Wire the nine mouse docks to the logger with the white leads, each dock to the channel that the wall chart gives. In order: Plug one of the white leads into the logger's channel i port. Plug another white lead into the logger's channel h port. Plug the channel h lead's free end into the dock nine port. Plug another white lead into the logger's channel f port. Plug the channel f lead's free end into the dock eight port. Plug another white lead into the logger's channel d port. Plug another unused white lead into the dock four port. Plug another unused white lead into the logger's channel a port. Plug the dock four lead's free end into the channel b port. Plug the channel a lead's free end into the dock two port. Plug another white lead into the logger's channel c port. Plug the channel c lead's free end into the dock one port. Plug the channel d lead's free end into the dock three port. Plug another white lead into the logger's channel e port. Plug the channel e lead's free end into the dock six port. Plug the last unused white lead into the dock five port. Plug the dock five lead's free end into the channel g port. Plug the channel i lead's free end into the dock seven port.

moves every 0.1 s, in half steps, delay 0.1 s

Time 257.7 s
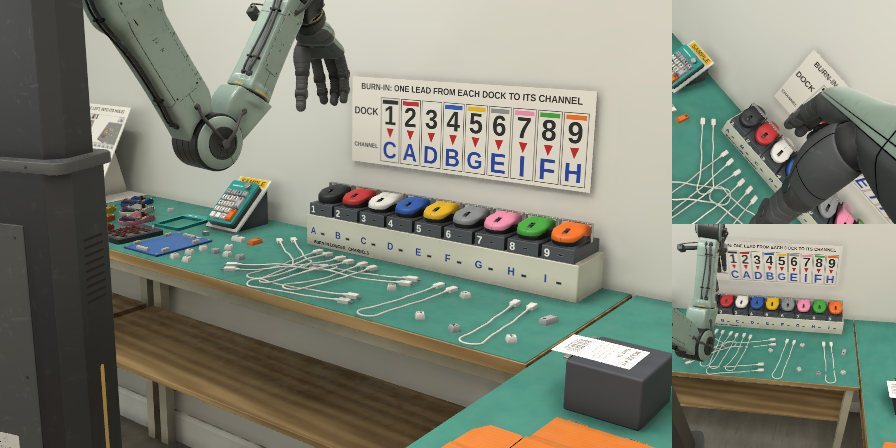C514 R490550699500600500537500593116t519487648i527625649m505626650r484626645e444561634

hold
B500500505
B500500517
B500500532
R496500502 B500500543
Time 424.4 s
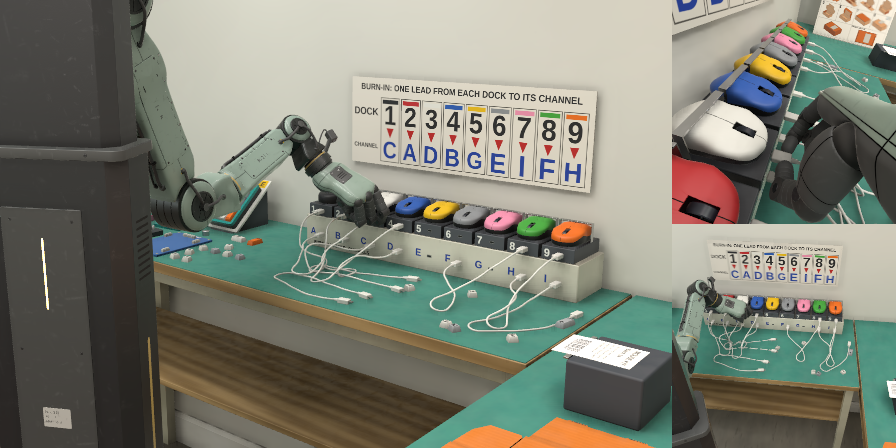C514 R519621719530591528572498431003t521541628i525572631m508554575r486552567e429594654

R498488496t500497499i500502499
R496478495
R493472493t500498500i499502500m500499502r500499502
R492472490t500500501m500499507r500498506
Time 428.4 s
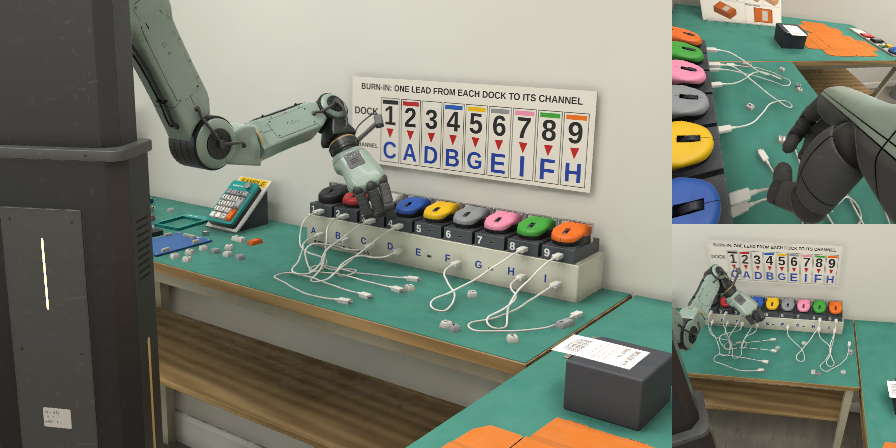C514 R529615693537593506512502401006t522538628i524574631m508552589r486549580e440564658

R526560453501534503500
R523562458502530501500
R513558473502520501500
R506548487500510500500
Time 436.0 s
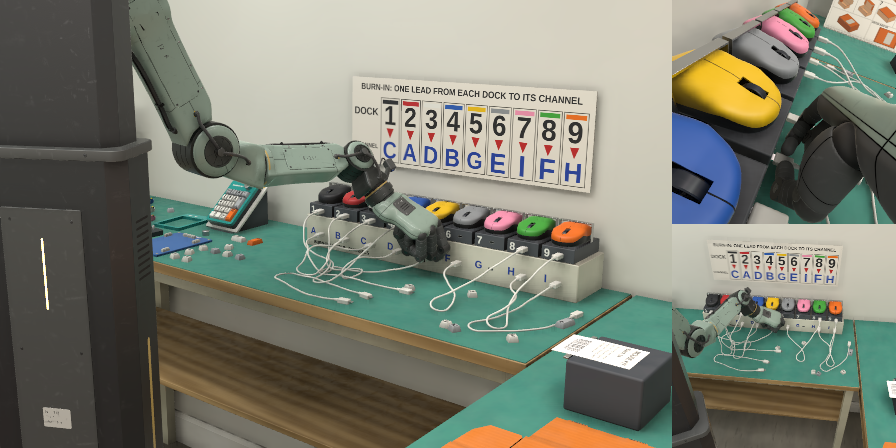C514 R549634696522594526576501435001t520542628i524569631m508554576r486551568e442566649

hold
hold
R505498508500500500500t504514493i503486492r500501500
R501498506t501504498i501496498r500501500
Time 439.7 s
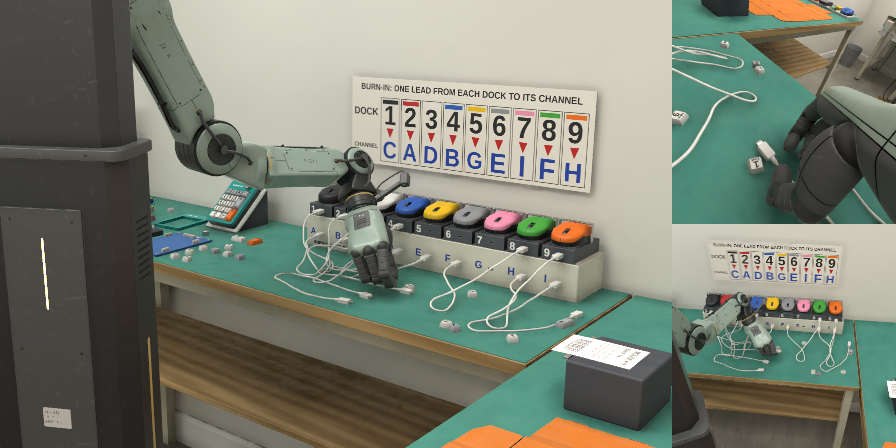C514 R530640666535593497483503401010t522536629i523577630m508553590r486548580e444565650

R494506477
R489498469
R490500465
R492500468
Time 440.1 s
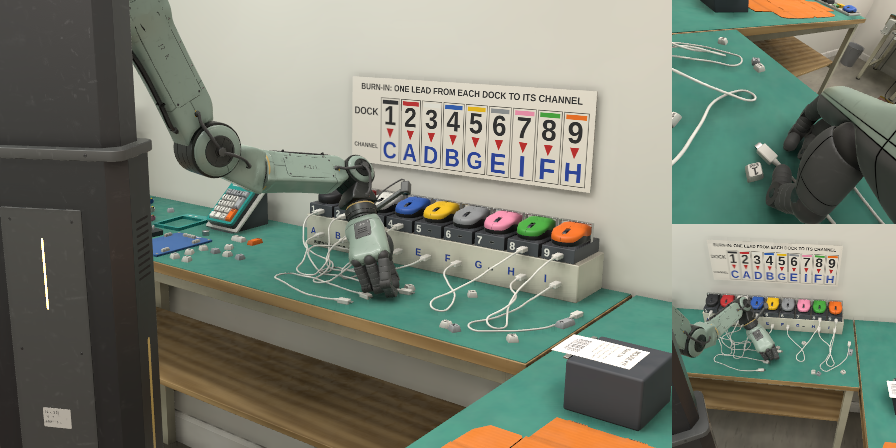C514 R529642661536593497484503401010t522536629i523577630m508553590r486548580e440568646

R492500476
R499492490
R503484502
R502482511500504500500
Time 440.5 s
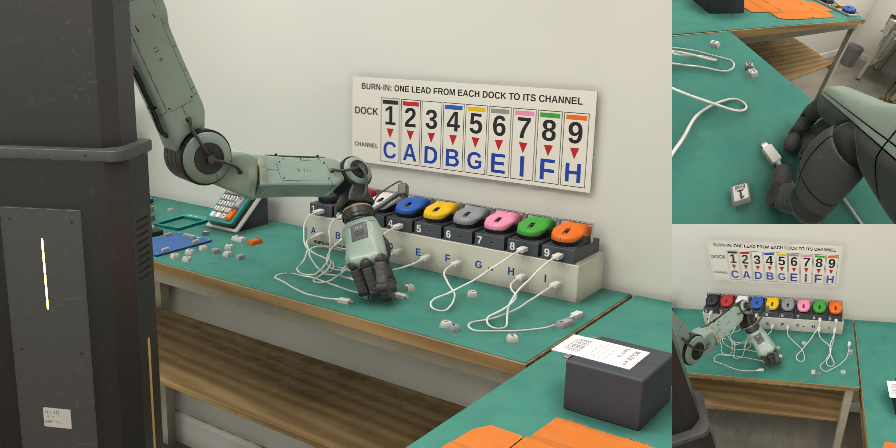C514 R528640657536593497484503401010t522536629i523577630m508553590r486548580e438569644

R498488513500508500500
R499494509
hold
hold
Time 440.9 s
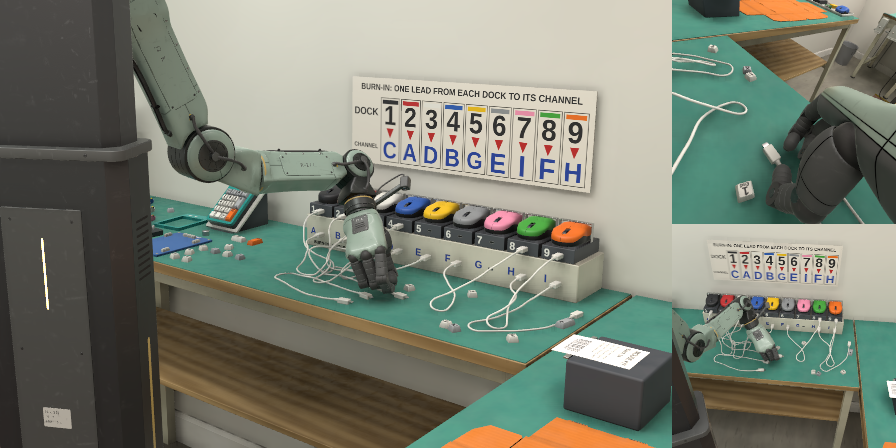C514 R528638659536593496480503402010t522536629i523577630m508553590r486548580e440568645

R502498497500508500500t500501500i500499500
R505498496500516500500t500502499i500498499m500500499
R510500495500522500500t500501500i500499500m499500500
R512500493500526500500t500501499i500499499
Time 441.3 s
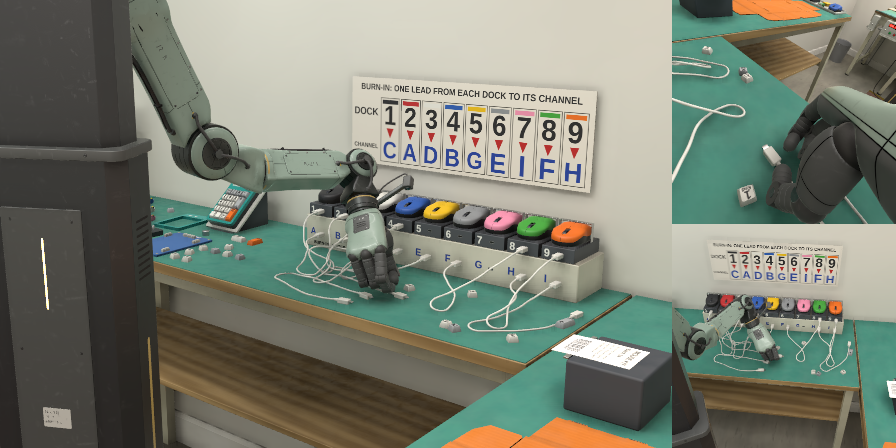C514 R529638658535593493472503404009t522537628i524576630m508553589r486548580e444566647

R512498493500526500500t501503499i501497499m500500497r500500497
R510502495500524500500t501505498i501495498m501500496r500500496
R508508495500518500500
R502514497500512500500t500497501i499502501m500500502r500500503
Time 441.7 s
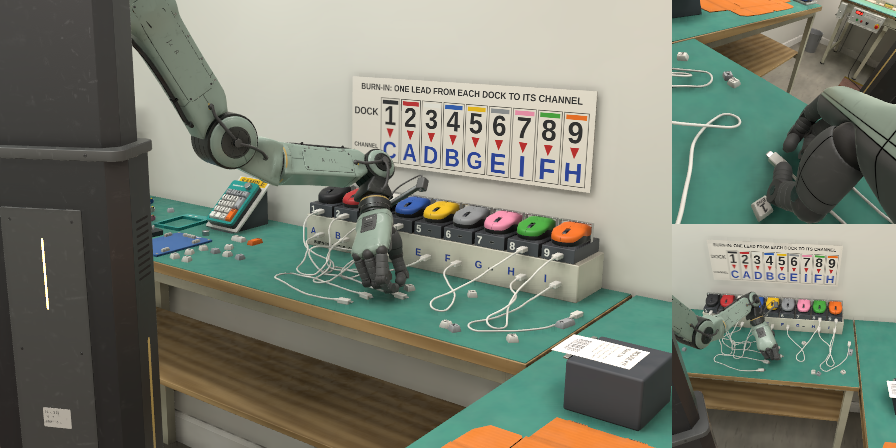C514 R531639656534593487455504411003t523540627i524573629m508553586r486549576e452561651

R489512491502516501500i499504502
R483504486502522501500
R487508491m500500502r500500501
R497512498499502502500t499499501
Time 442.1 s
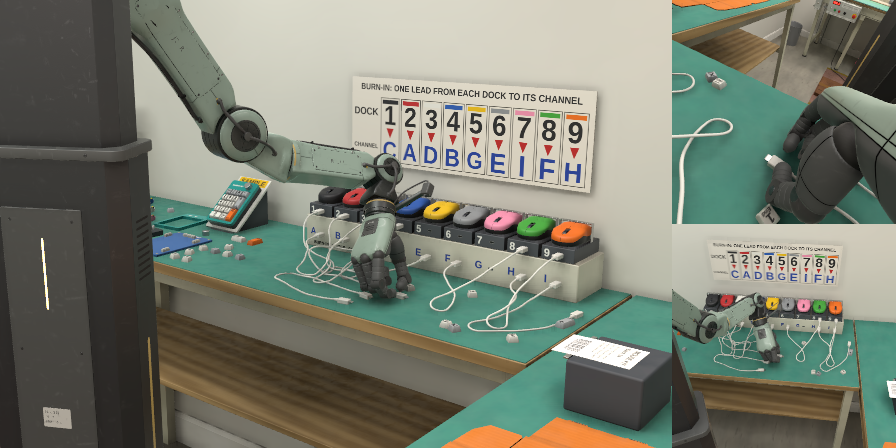C514 R529640654532593483444504417008t523537628i524576630m508553589r486548580e455560651

R498512499499498502500t499499502
Rt498498503
hold
Rt497497504
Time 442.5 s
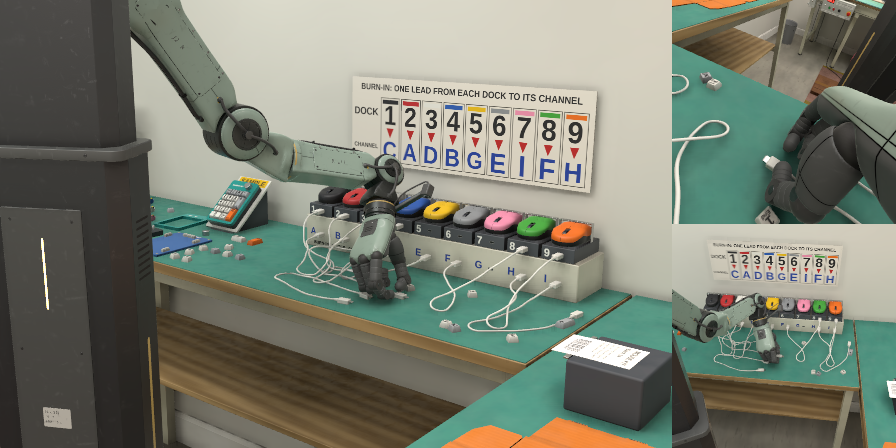C514 R529641654532593483444504417007t524538627i524576630m508552590r486548580e455560651

R498510499499498502500
R503498502499492502500t497496504
R508490505499488502500t497496504
R510496507499488502500t497495504
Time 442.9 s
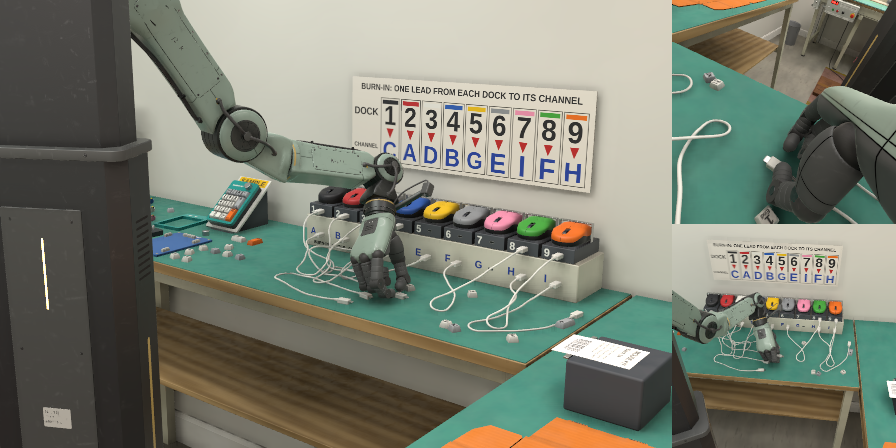C514 R530639655532593485448504415010t521536630i524576630m508552590r486548580e454560651

R507508504500492500500t499498501
R493508496498506499500t501501498
R482502488498518499500t502503497
R487504491
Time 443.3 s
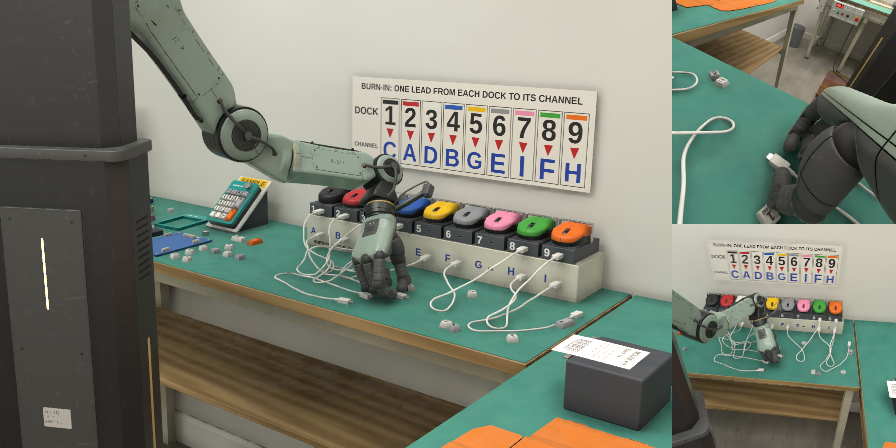C514 R529640654532593483445503417010t521535630i524576630m508552590r486548580e454560651

R498510496
R503508499500498500500
hold
hold
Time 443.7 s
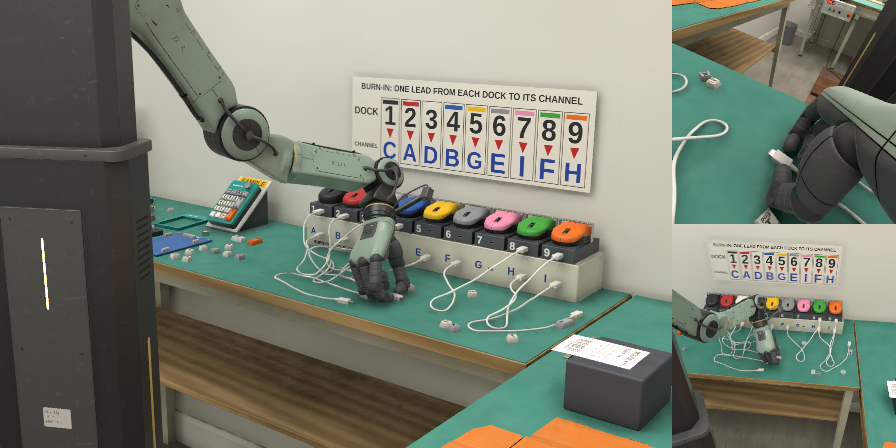C514 R529642654532593483445503417009t522537629i524576630m508552590r486548580e455560651

hold
R502500501t500502500i500497500
Rt500503500i500495500
Rt500503500
R502500501t500503500i500495500
Ri500495500
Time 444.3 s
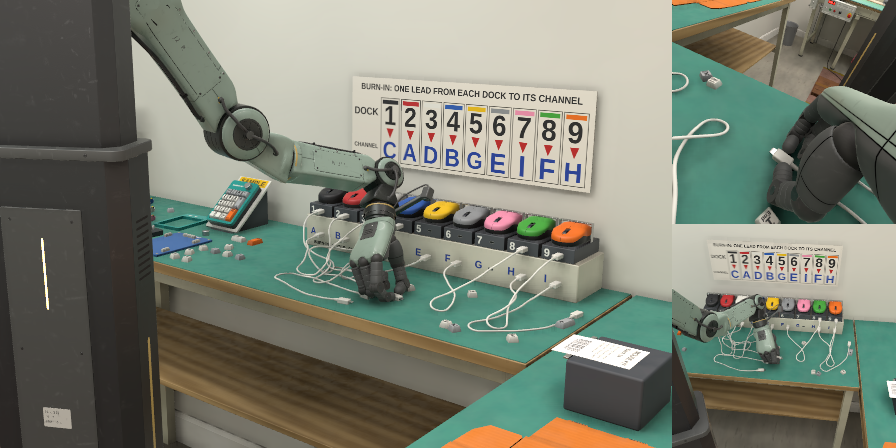C514 R529642654532593483445503417004t522539629i524572631m508552590r486548580e455559652

Rt501501498i501497498m500500499r500500499
Rt502509495i502490494m500500497r500500497
R500498500t503517490i504484489m500499496r500500496
R500490500t502518491i503484490m500500496
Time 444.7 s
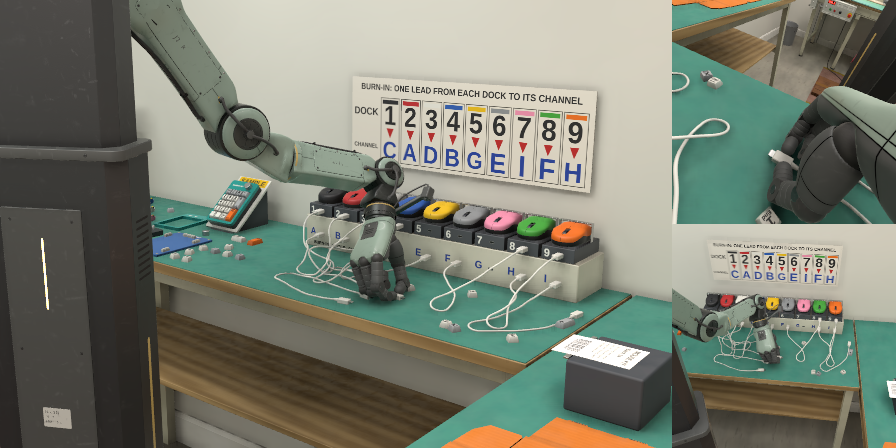C514 R529642654532593483445503417002t522540627i524569630m508552588r486548578e455559652

R499480502t502520491i504482490m500500496r500500496
R504470505500492500500m500500496
R511466509499484502500t503519490i503481489m500500496r500500497
R517466514499474502500i504480488m500500496r500501497
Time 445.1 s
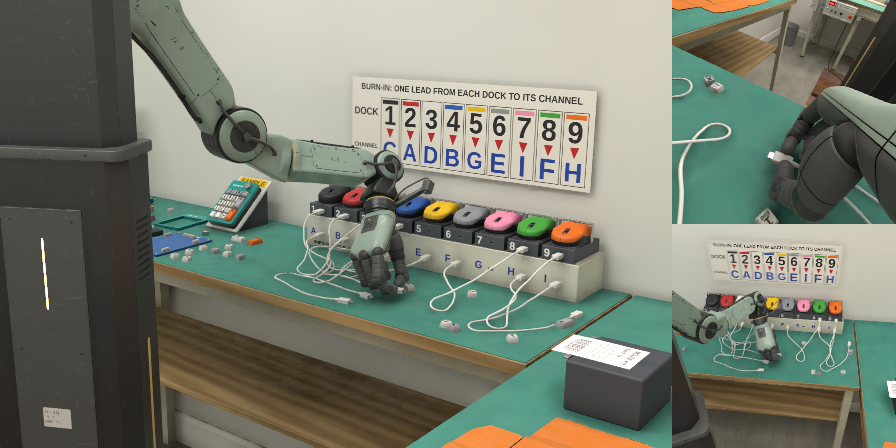C514 R530636655532593485450503414000t521542628i524569631m508552582r486548574e453561651

R524468518497468501500
R525472521497466501500i504480487m500500496r500501497
R525472521498464499500
R524470518498464499500m500501497r500501497
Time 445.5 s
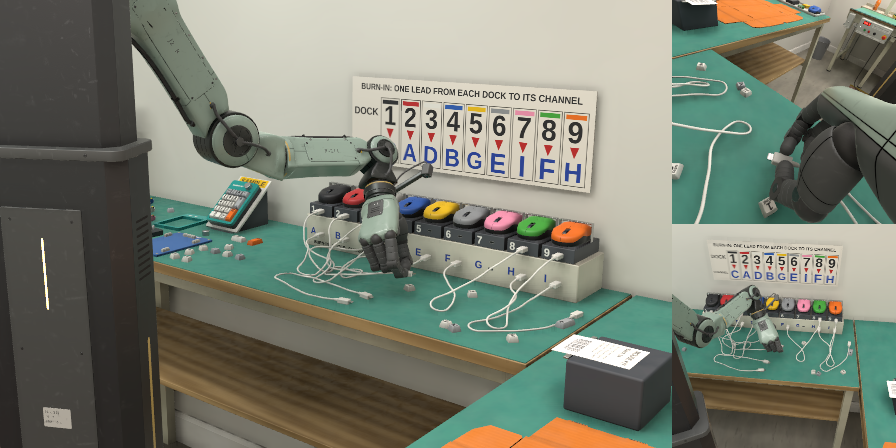C514 R535630659534594491470502405000t521542628i526569631m508552578r486550570e449563650

R523470520498464499500
R525470521498464499500
R526472519498464499500t505519490m500501499r500501499
R526480519498464499500
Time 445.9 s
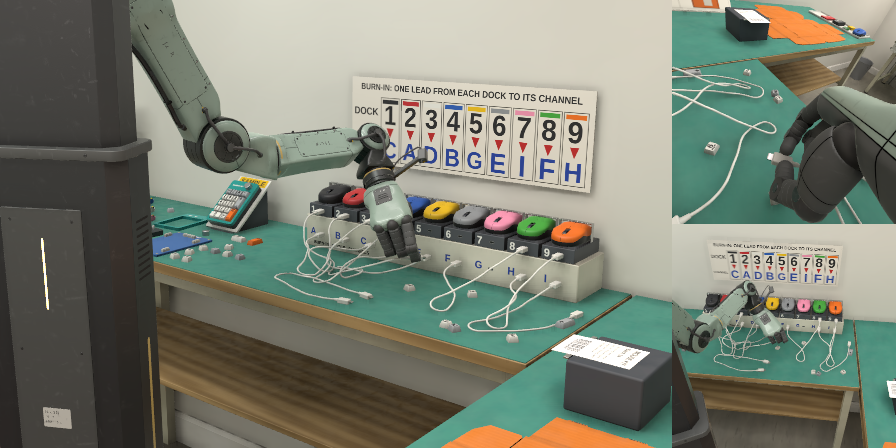C514 R542622665535594501501500400000t521542628i526569631m508554576r486551568e445565648

R525486521498466499500
R525490521498466499500
R527496520498464499500
R526500519499464497500
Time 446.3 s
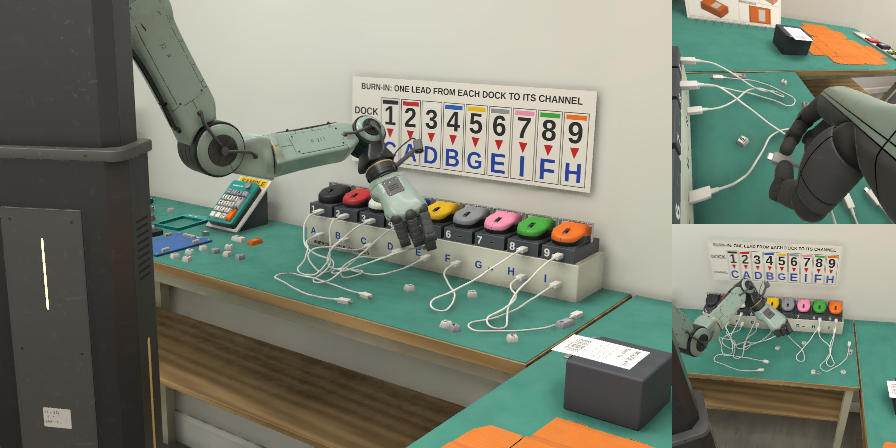C514 R547620669534594508524499403001t521541628i526569631m508554575r486551568e443566647

R525500521501464498500
R525500521501464498500
R526500519499464497500
R526500519498466499500
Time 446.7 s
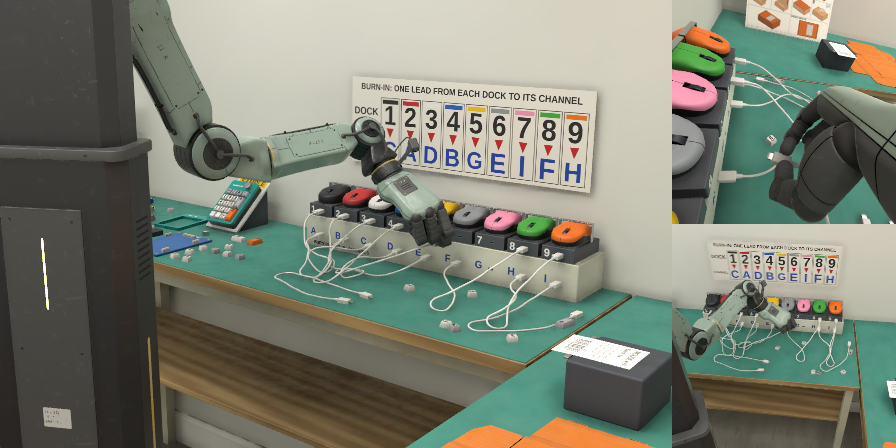C514 R553620674531594517553498415001t521541628i526569631m508554575r486551568e442568644

R524500518498468499500
R519500515501474498500
R513500509501480498500
R507500504
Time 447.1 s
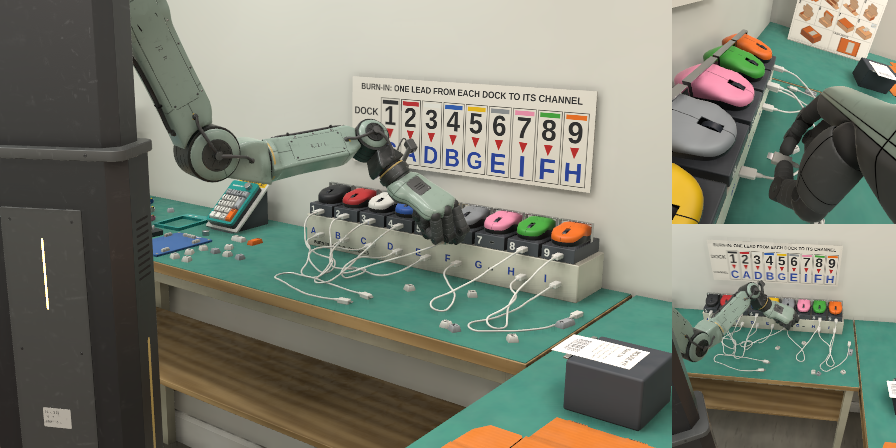C514 R557620678528594522568497427001t522541628i526569631m508554575r486551568e442568643

hold
R499500502501500498500
hold
hold
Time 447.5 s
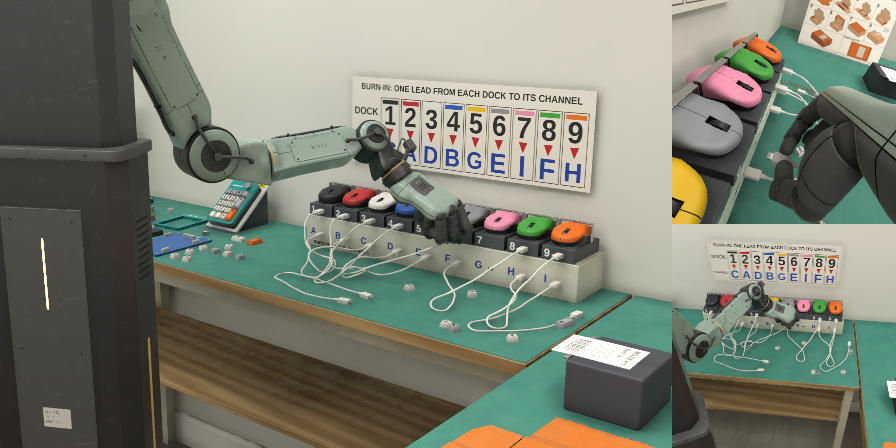C514 R557620678528593523570497428001t522541628i526569631m508554575r486551568e442568643

hold
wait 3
R511498509501494506500
R520498518503490509500
R520498518t505519490i503480486
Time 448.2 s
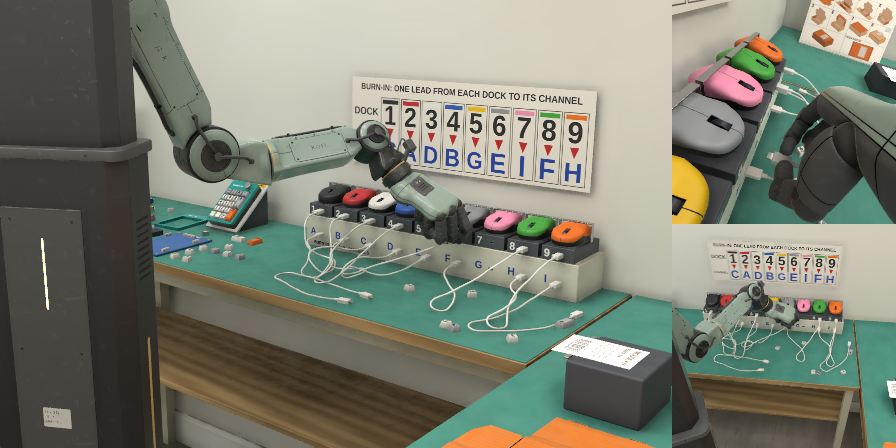C514 R559620680525594524572499430001t522541628i526569631m508554575r486551568e445566644

R513500513501498503500
R508500510
R505498508
R505498508
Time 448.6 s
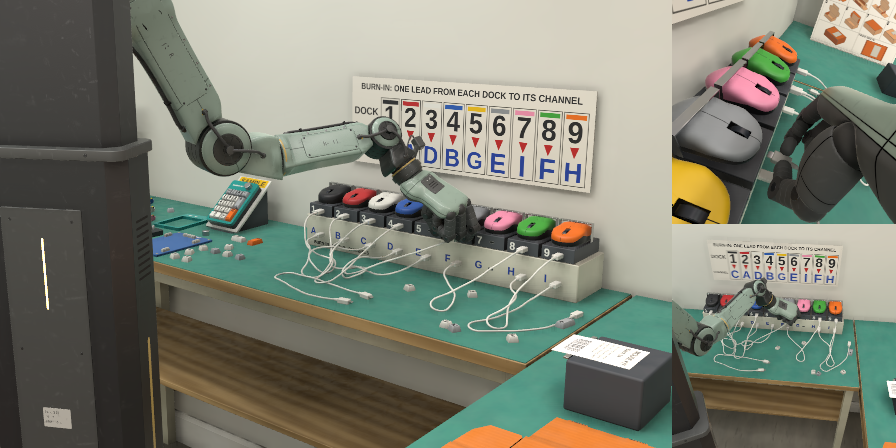C514 R561620683522594525573501432002t523541629i525568631m508554575r486551568e448565645

R504500505
hold
R504500505
hold
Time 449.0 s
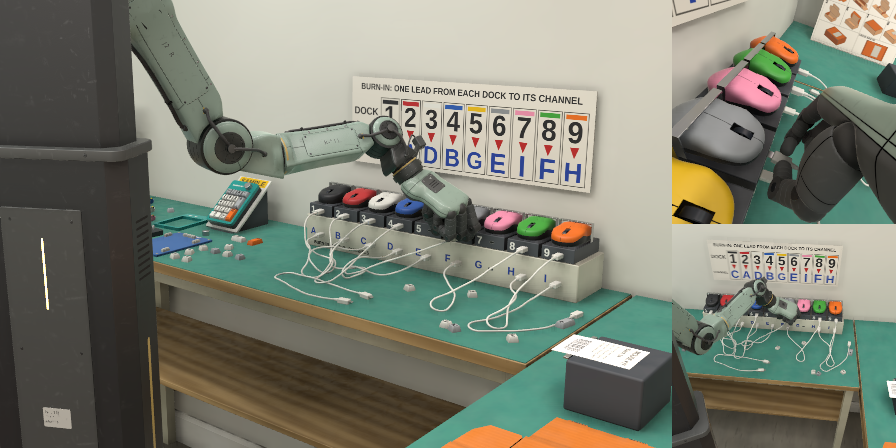C514 R561620683522594525573501432002t523541629i525568631m508554575r486551568e448565646

hold
hold
hold
R507498507496496502500
R511496509493494507500
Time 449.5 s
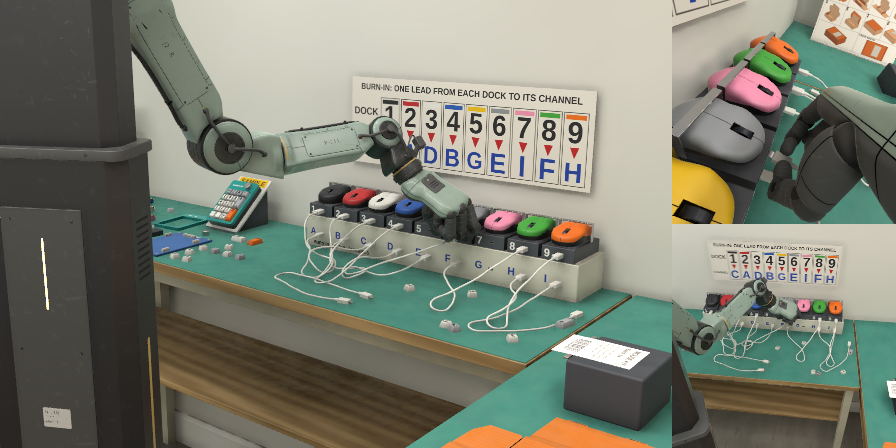C514 R561620683522594525573501432002t523541629i525568631m508554575r486551568e449564646

R511496512496496507500
R512496515
R512498515
R514498516
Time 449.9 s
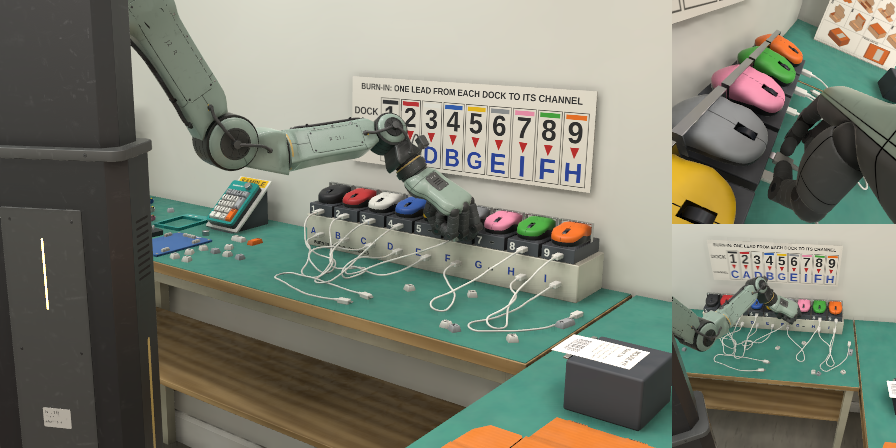C514 R562620683518596523575502433002t522541629i525568631m508554575r486551568e451563647

hold
hold
hold
hold
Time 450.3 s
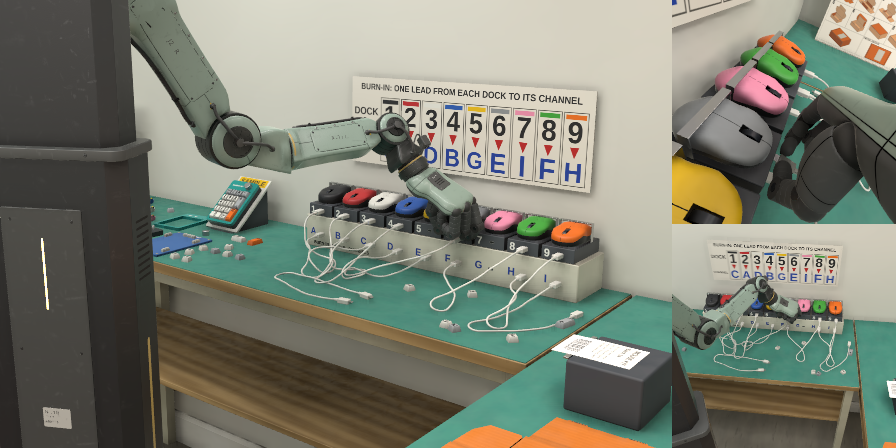C514 R563620684518596523575502433002t523540629i525568630m508554575r486551568e452562648

hold
hold
R503498507
R499498502
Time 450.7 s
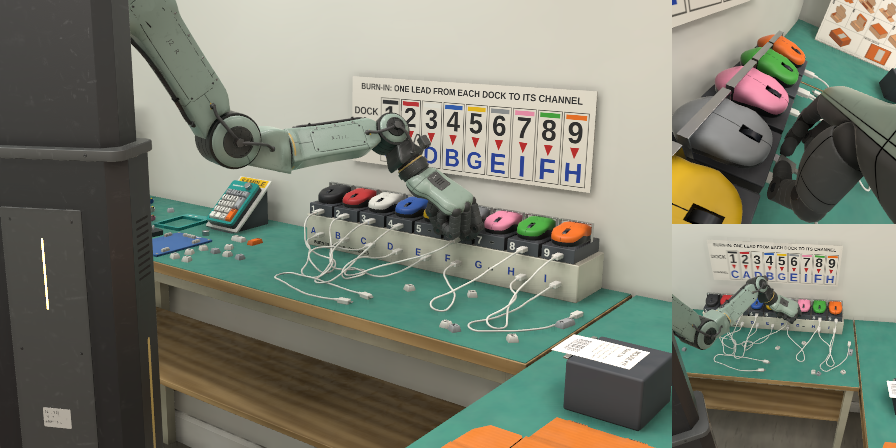C514 R563620684518596523575502433002t523540629i525568630m508554575r486551568e451563648

R495498497
R492498490t504521489i503482488
R489498488t504518491i503486491r500501499
R490500489t503514492i501491495m500501498r500501498
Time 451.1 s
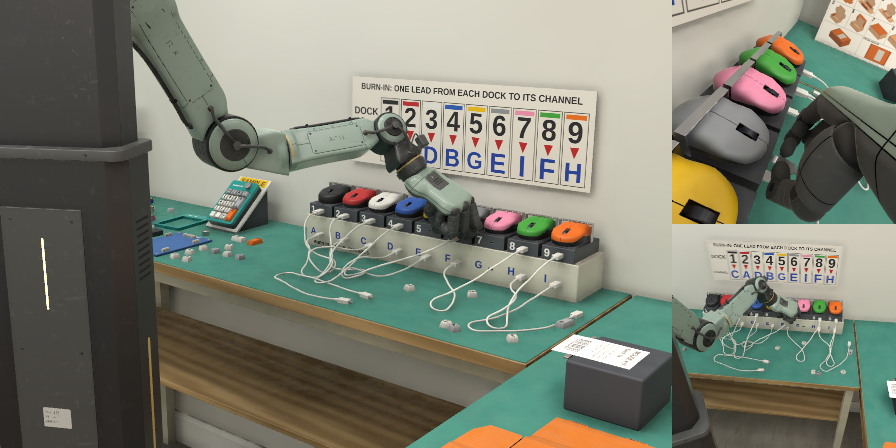C514 R561620683518596523575502434000t525539632i526561625m508554575r486552567e449564646

Rt502512492i500501503m500500499
Rt498509494i499502507r500500501
R500500500t498507495i499503507m500499503r500499503
Rt498504497i500499502m500499504r500498504
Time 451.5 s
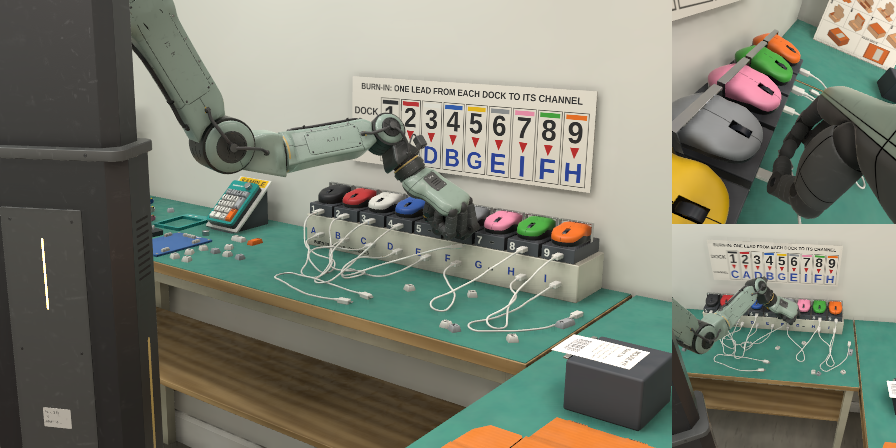C514 R561620682518596523575502434000t524546628i526561628m508554575r486552567e449564646

R498500499t499505498i500497500m500499504
Ri500496499m500499503r500499503
Rt500506497m500500503
R498500499t501507497i501495498
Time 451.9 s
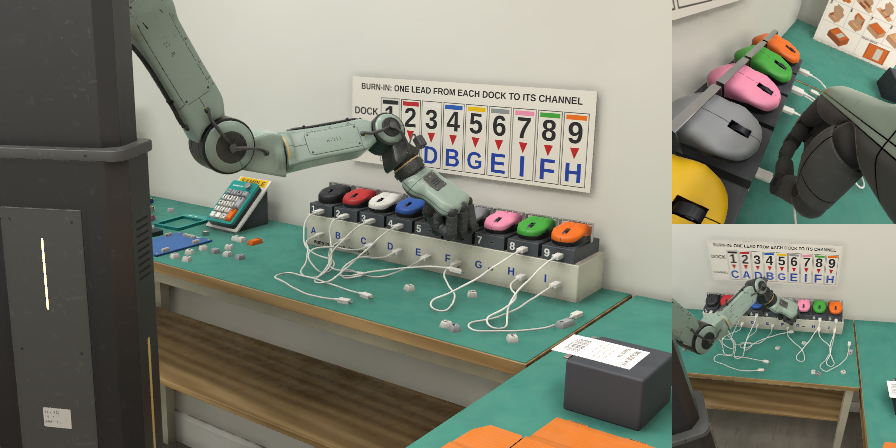C514 R561620682518596523575502434000t523546628i526561629m508553579r486550571e449564646

R492498490t501508496m500500502r500500501
R490496486t500504499i500498500m500500497r500501497
R493498493t500501500i500501501r500501497
Rm500500499r500500499
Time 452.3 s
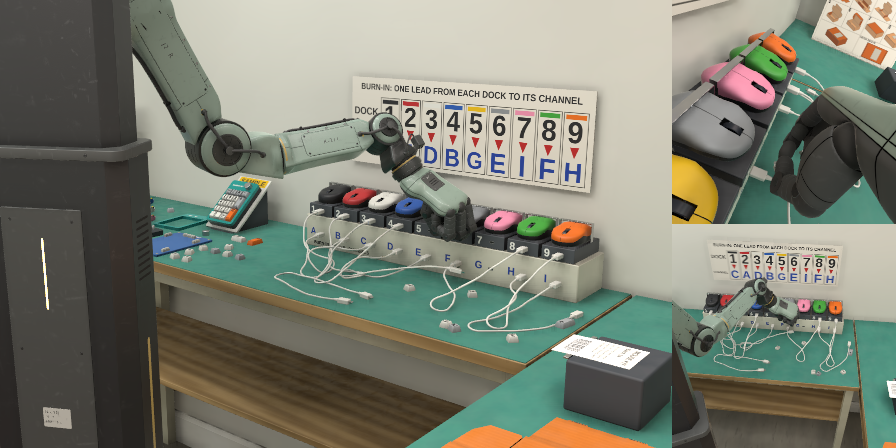C514 R559620680518596523575502434000t522546629i525561629m508553578r486551569e447565644

Rm500500502r500499502
R500500500m500500503r500499503
R497502498500506500500t500500499i500501500m500500503r500499503
R492504497503516499500t500495500i499508501m500499506r500499505
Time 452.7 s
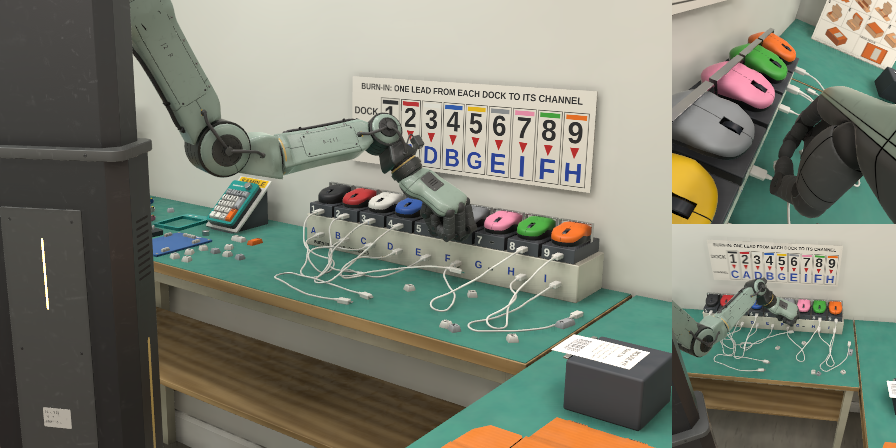C514 R559620680518596523574502432000t522546629i526562630m508553581r486550572e447565644

R491506499503524499500t500490501i498513501m500500507r500499506
R488510497503530499500t500491500i498513501m500500507r500499506
R488510497503534499500i499507500
R485512497503534499500r500500502
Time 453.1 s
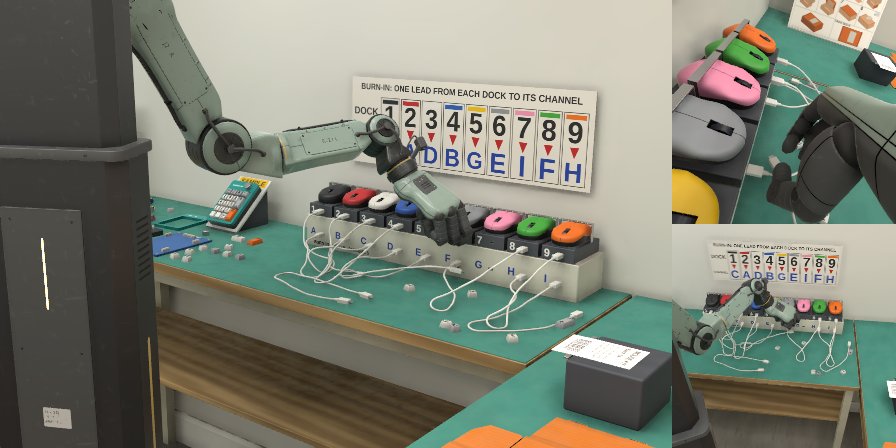C514 R557622679524595521557503418009t522537629i524576631m508553589r486548579e448564647

R485510497503534499500r500500501
R488510497503534499500
R488510497503534499500
R486512496503534499500
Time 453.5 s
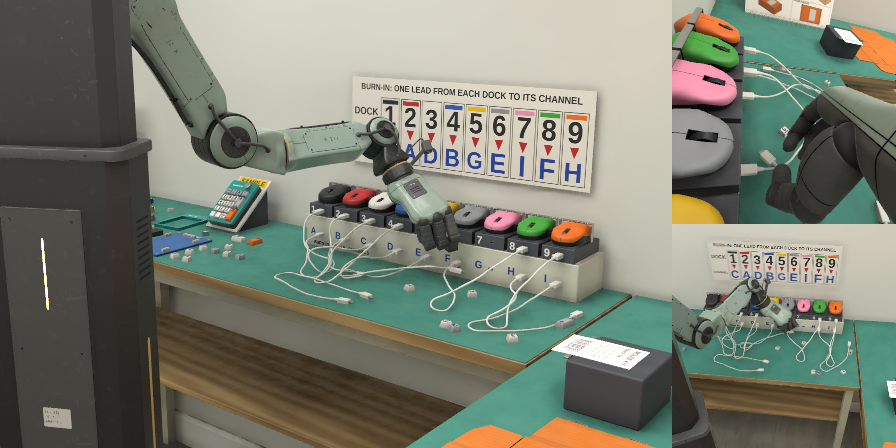C514 R554624678530594516534505406009t522536629i524576631m508553589r486548580e450562651

R487510498503534499500
R487510498503534499500
R487508498503534499500
R488510497503534499500
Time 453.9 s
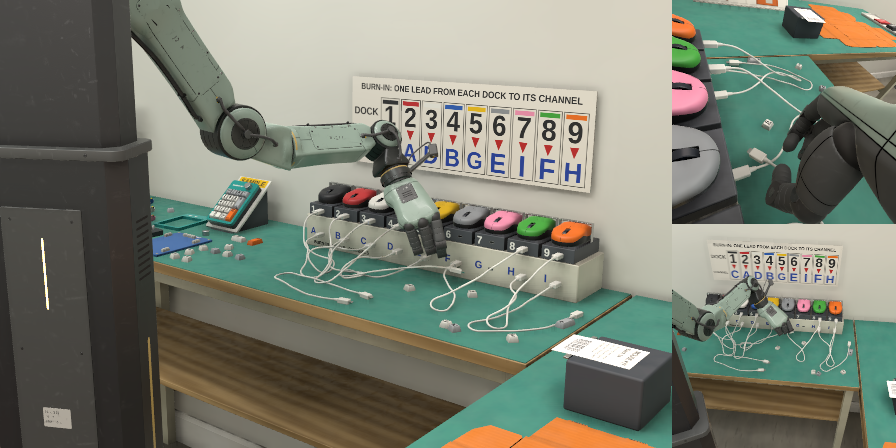C514 R551626677534593510508507401009t522536629i524576631m508553589r486548580e454559655

R489508498503528499500
R491508499502522501500
R496504499500514500500
R498500499
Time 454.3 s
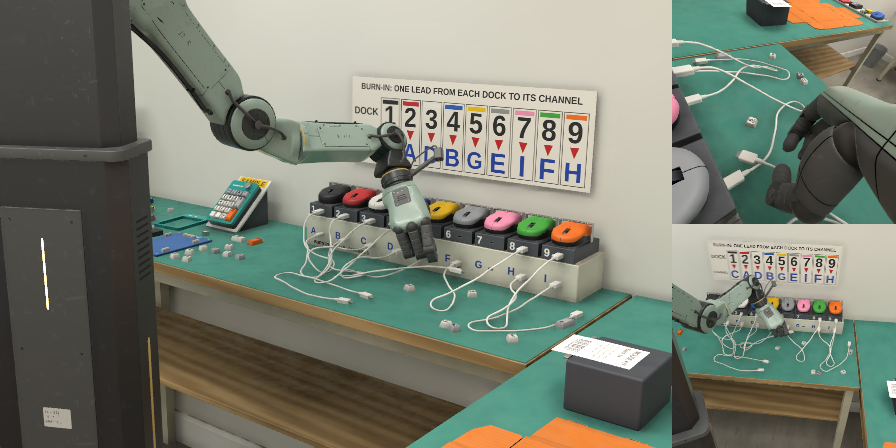C514 R550628677536593505491509401009t522536629i524576631m508553589r486548580e458555658

hold
hold
R506516502
R511532505
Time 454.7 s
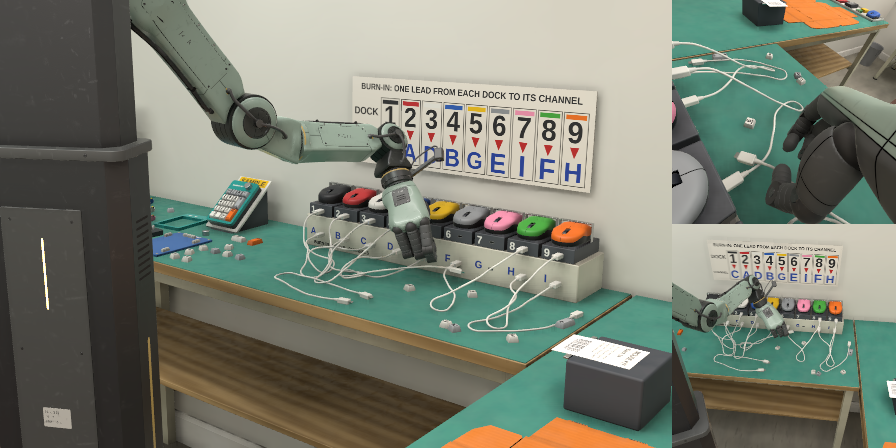C514 R550630677536593505491509401009t522536629i524576631m508553589r486548580e459554659

R511534505
R508526503
R502514501
hold
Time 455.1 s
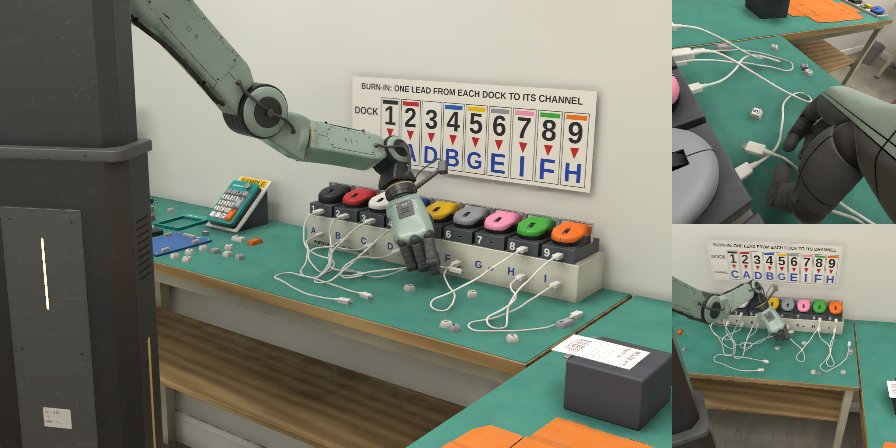C514 R552635678536593504491508401009t522536629i524576631m508553589r486548580e463550661

hold
hold
Rt500502500i500498500
Rt500505500i500495500
hold
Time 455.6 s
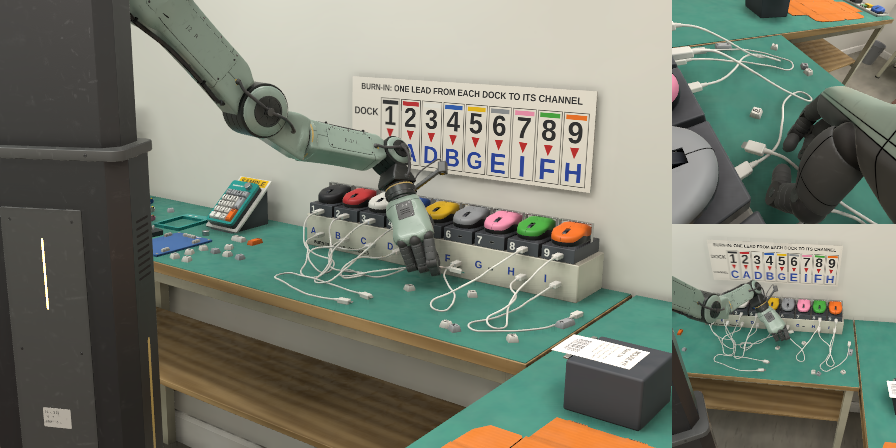C514 R552635678536593505491509401007t522538629i524574631m508553589r486548580e463551661

Ri501495500
Ri501495500
Rt500502500i501495500
Rt500503500i500495500
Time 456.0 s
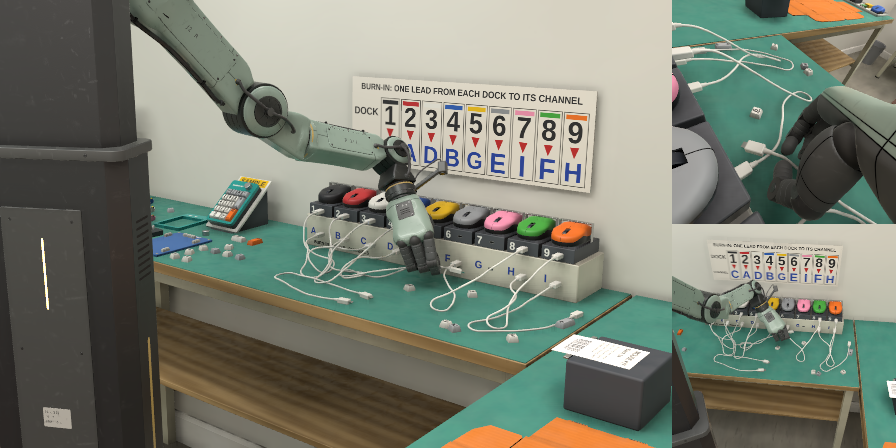C514 R552635678536593505491509401000t522541629i525569631m508553589r486548580e463551661

Rt500504500i500495500
Rt500504500i501495500
Rt500504500i501495499
Rt500505500i501495499
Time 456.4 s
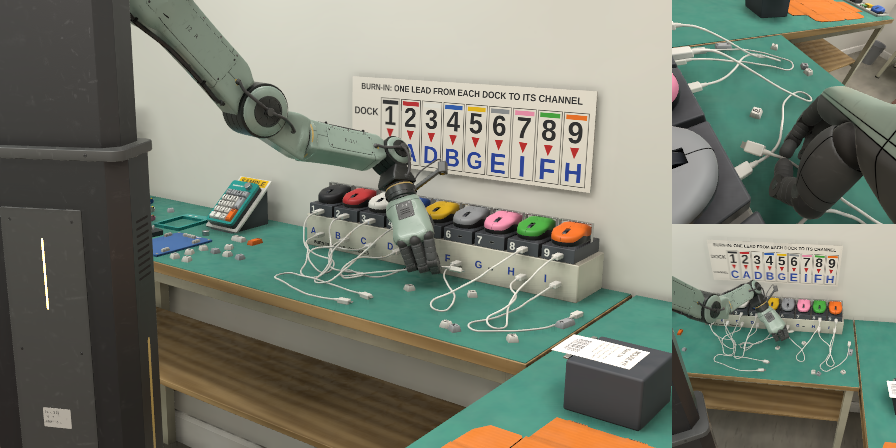C514 R552635678536593505491509401000t522544629i525564631m508553589r486548580e463551661

Rt500505499
Rt500502498i500498498
Rt501506496i501494496m500500498r500500498
Rt501509495i502491494m500499496r500500496
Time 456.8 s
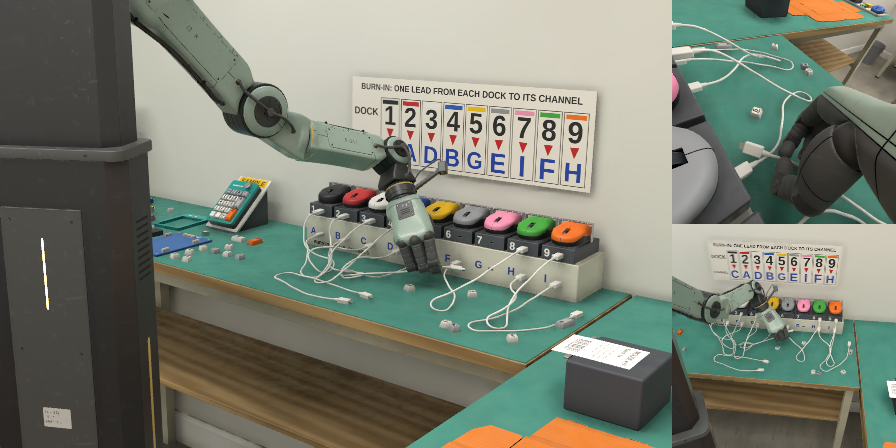C514 R552635678536593505491509401000t522546629i525563631m508553589r486548580e463551661

Rt501510495i502490494
R500500500m500500496r500500496
Rm500500496r500500497
Rm500500496r500500497
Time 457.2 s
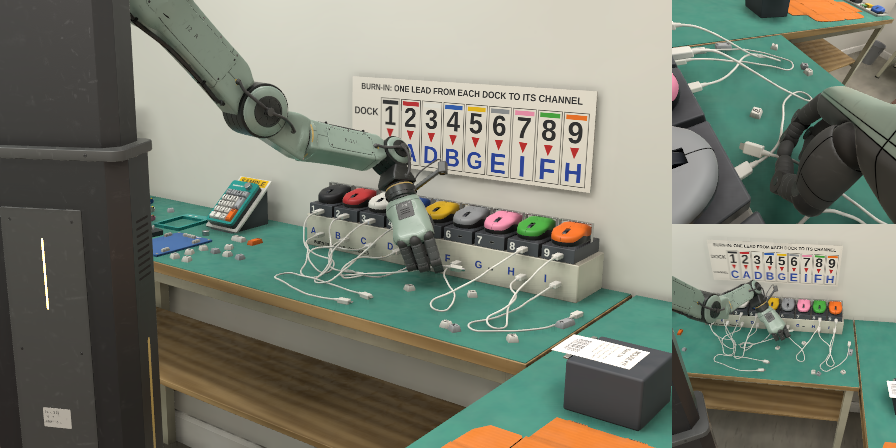C514 R552635678536593505491509401000t523548628i527561630m508552584r486549575e463550661

Rm500500496r500501497
Rm500500496r500501497
Rm500500496r500501497
R497498501r500501497
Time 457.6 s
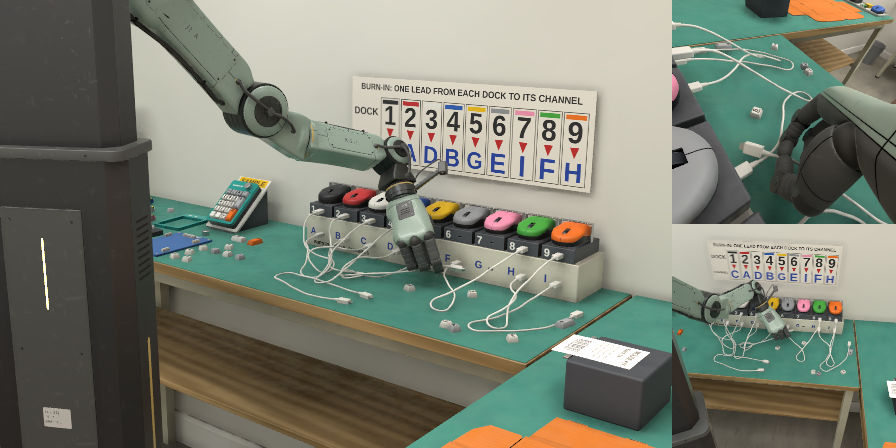C514 R552635678536593505491509401000t523548628i527561630m508552579r486550571e463550661

R490486501m500501498r500501497
R477476502r500501498
R460484503m500502498r500502499
R451502502r500501499
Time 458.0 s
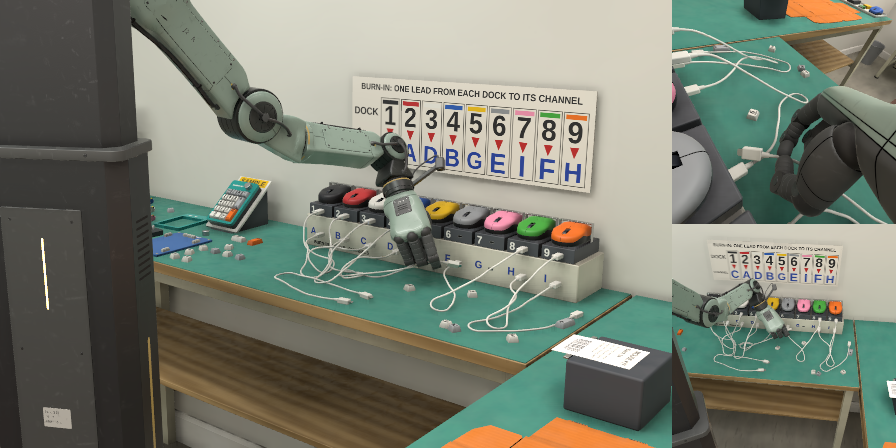C514 R548632678536593505491509401000t523548628i528561630m508553577r486551568e457556659

R457520501
R467534500
R479540499
R491538499
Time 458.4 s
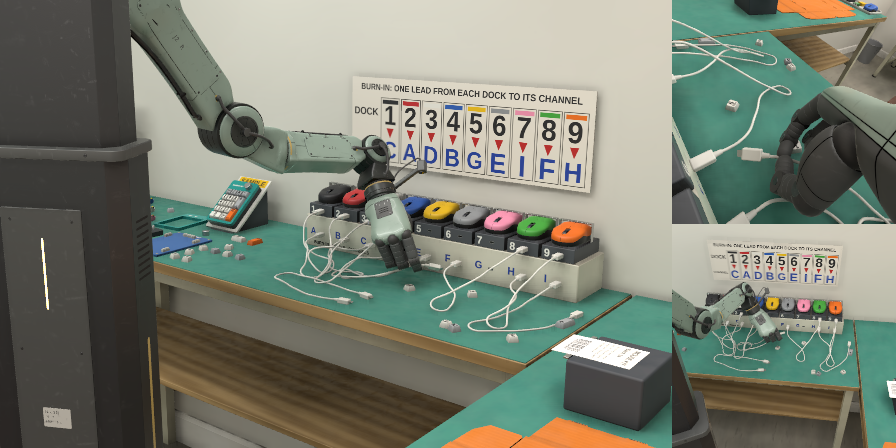C514 R540637678536593505491509401000t523548628i527561630m508554575r486552567e451560657

R496524499
hold
hold
hold
